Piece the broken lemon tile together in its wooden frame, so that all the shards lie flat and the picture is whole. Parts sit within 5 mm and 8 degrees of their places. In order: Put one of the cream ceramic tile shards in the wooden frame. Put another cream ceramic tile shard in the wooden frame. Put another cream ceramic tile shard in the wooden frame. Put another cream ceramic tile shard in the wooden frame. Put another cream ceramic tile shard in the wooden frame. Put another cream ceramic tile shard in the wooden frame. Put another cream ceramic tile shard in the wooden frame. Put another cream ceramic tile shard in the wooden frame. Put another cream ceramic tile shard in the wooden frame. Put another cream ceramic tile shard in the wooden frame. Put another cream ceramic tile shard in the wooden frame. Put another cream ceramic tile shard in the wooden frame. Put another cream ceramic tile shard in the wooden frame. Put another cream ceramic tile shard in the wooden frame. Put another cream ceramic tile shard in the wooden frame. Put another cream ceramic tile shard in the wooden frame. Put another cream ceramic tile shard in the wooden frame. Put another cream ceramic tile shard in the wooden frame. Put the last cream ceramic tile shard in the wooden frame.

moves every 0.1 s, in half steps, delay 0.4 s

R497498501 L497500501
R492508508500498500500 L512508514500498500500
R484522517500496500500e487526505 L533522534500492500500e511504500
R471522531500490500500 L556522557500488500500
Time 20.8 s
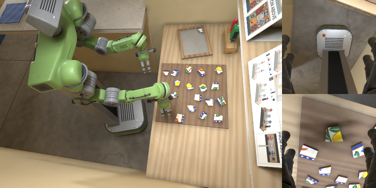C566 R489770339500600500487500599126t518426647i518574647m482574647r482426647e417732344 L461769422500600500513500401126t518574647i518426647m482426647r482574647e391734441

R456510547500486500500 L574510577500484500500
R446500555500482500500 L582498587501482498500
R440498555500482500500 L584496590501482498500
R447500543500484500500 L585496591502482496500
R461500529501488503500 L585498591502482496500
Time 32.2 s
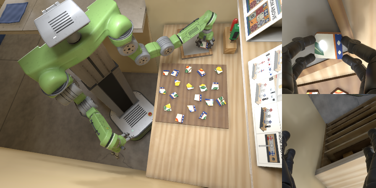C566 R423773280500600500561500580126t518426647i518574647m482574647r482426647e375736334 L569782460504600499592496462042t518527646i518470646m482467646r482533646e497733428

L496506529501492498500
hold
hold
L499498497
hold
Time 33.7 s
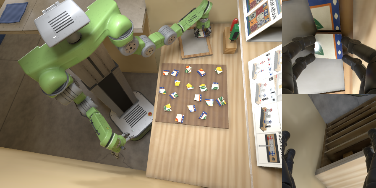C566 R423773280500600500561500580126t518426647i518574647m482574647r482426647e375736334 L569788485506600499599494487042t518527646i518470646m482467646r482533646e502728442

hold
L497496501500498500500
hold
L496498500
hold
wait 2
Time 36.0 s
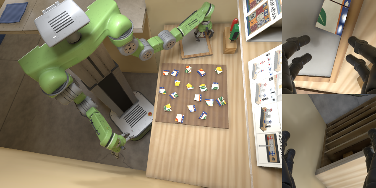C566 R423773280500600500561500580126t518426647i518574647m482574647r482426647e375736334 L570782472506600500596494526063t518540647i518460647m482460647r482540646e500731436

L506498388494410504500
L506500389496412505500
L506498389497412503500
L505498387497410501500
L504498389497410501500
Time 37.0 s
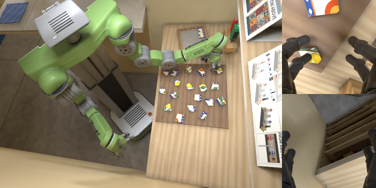C566 R423773279500600500561500580126t518426647i518574647m482574647r482426647e375736334 L575782407501600501454500589064t518540647i518460647m482460647r482540646e501744405

L503498421498436499500
L499496445498454499500
L497496472498476499500
L497498492
hold
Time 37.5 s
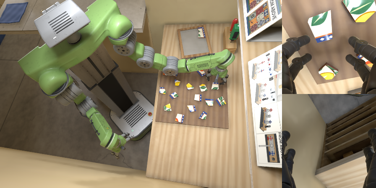C566 R423773279500600500561500580126t518426647i518574647m482574647r482426647e375736334 L577782380500600501406500534064t518540647i518460647m482460647r482540646e505743393

hold
hold
L497496501500500500500
L497510501t500495500i500505500m500505500r500495500
L499534502
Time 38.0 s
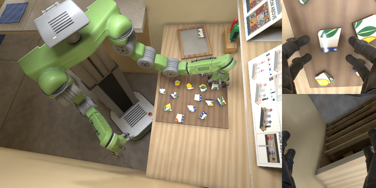C566 R423773280500600500561500580126t518426647i518574647m482574647r482426647e375736334 L577782377500600500403500524064t518540647i518460647m482460647r482540646e505743392

L497542501t500495500i500505500m500505500r500495500
L497532501i500505500m500505500r500495500
L497516501t500493499i500510499m500510499r500490499
Lt500499500i500501500m500501500r500499500
Lt500501500i500498500
Li500495500m500496500
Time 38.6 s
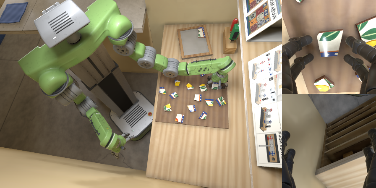C566 R423773280500600500561500580126t518426647i518574647m482574647r482426647e375736334 L577789377500600500403500524054t518535647i518465647m482465647r482535646e504745392

Li500495500m500496500
Lt500495500i500504500m500504500r500495500
L497502501t500495500i500504500m500504500r500495500
Lt500495500
Lt500495500i500505500m500505500r500495500
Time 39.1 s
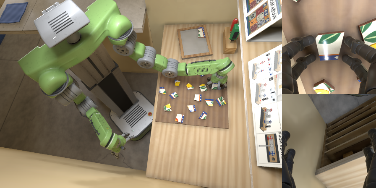C566 R423773280500600500561500580126t518426647i518574647m482574647r482426647e375736334 L577790377500600500403500524050t518533647i518468646m482468646r482533646e504745392

Lt500495500
Lt500501500i500499500m500505500r500495500
Lt500501500i500499500m500504500r500496500
Lm500504500r500496500
Lm500505500r500496500
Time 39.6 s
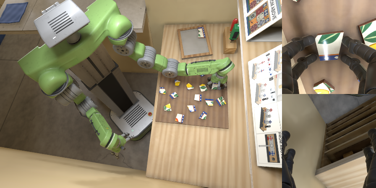C566 R423773279500600500561500580126t518426647i518574647m482574647r482426647e375736334 L577790377500600500403500524044t518528647i518469646m482471646r482530646e504745392

L497496501t500498500i500502500m500502500r500498500
L497482501t500494498i500507498m500506498r500494498
L495466517500506500500t500491497i500513497m500512496r500488496
L493456547502520501500t500492498
L490462580504534502500t500494499i500509499m500510498r500491498
L486478605504546500500t500493498i500511498m500511497r500490497
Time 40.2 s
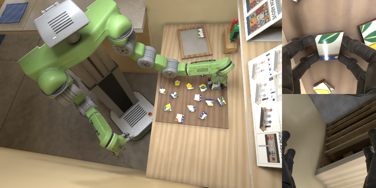C566 R423773279500600500561500580126t518426647i518574647m482574647r482426647e375736334 L577790377500600500403500524044t518528647i518469646m482475647r482525647e504745392

L484492619504552500500t500492498i500512498m500512497r500488497
L484496624506552502500t500491498m500513496
L486498625507552503500
L487498623507554503500i500513497
L485498622507554503500
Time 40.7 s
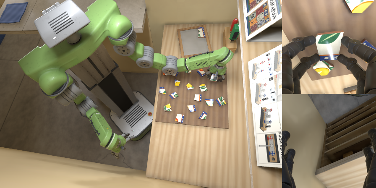C566 R423773279500600500561500580126t518426647i518574647m482574647r482426647e375736334 L576782393501600502411500546041t518527646i518470646m482476646r482524646e502745398

L483498623507554503500
L484498624507554503500
L485496622507552505500
L487496618507552505500
L486498614507550505500
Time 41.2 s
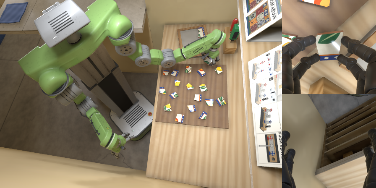C566 R423773280500600500561500580126t518426647i518574647m482574647r482426647e375736334 L572782426501600506444495583041t518527646i518470646m482476646r482524646e499744412

L486502599507542503500
L489508576506532502500
L493508547504520502500
L495504517
L497498501503502499500t500493498i500511497m500511497r500490497
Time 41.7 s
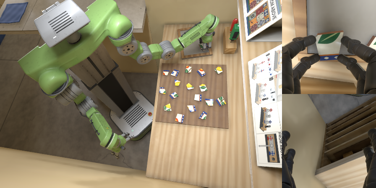C566 R423773280500600500561500580126t518426647i518574647m482574647r482426647e375736334 L568782459500599511490489599041t518527646i518470646m482476646r482524646e499741425

Lt500494499i500508498m500509498r500492498
hold
hold
L507500514i500509498
L513502525
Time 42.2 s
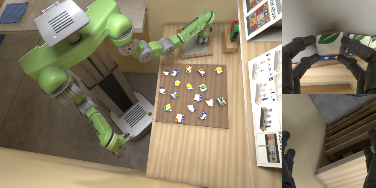C566 R423773280500600500561500580126t518426647i518574647m482574647r482426647e375736334 L567784470501599514507486599041t518527646i518470646m482476646r482524646e499740429

L512502523
L506502511t500493498i500511498m500511497r500490498
L500508504t500494498i500510498m500510497r500491498
L496516500i500509498m500509497r500492498
L496510500
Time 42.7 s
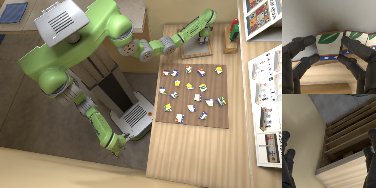C566 R423773280500600500561500580126t518426647i518574647m482574647r482426647e375736334 L568784473501599514507486599041t518527647i518470646m482476647r482524646e500738431

L497502501
hold
hold
L497498501
hold
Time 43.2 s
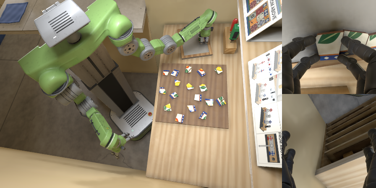C566 R423773279500600500561500580126t518426647i518574647m482574647r482426647e375736334 L570787475501599514507486599041t518527646i518470646m482476646r482524646e501738432

hold
L498500499t500496499i500507499m500507499r500494499
Lt500498500i500502500m500502500r500498500
Lt500501500i500499500m500499500r500501500
Lt500501500i500499500r500501500
L497498501t500502500i500498500m500498500r500502500
L497496501t500503500i500498500m500498500r500503500
L497484501t500506500i500495500m500493500r500508500
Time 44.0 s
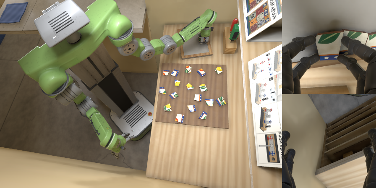C566 R423773280500600500561500580126t518426647i518574647m482574647r482426647e375736334 L570788475501599514507486599042t518528647i518470647m482475647r482524647e501738432

L497472497498504499500t500511500i500489500m500487500r500514500
L499470471499518502500t500514500i500485500m500483500r500517500
L502478440498536504500t500510500i500490500
L505488411497552507500i500496500
L507494392498564510500r500503500
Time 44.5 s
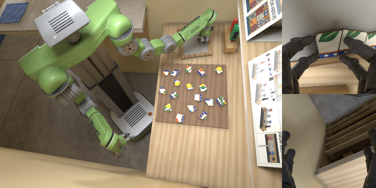C566 R423773280500600500561500580126t518426647i518574647m482574647r482426647e375736334 L570786475501599514508486599052t518533647i518465647m482470647r482530646e501738432

L508498384498570510500
L508498384496570509500
L507498386495570507500
L507498386495570507500
L506500383497570507500
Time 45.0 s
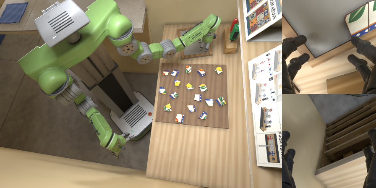C566 R423773279500600500561500580126t518426647i518574647m482574647r482426647e375736334 L572782453501599512550489586075t518545647i518454647m482455647r482544647e500739424

L506498383497570507500
L508498384495570507500
L509498387494570504500
L507498386494570504500
L505496385497570503500
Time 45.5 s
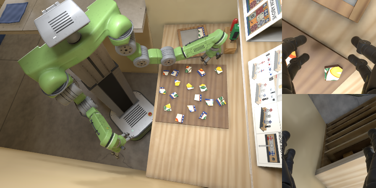C566 R423773280500600500561500580126t518426647i518574647m482574647r482426647e375736334 L575782422501600509593496536075t518545647i518454647m482455647r482545647e500739410

L507496386497570503500
L508498384495570502500
L508498384495570502500
L507498386495570502500
L508496390496568500500
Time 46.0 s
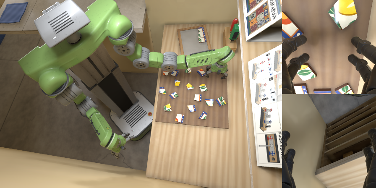C566 R423773280500600500561500580126t518426647i518574647m482574647r482426647e375736334 L578782390500600505595501470075t518545647i518454647m482455647r482545647e502735398

L506496398494562498500
L504496419494548498500
L502496444496534498500
L501496472498518499500
L499498493498506499500
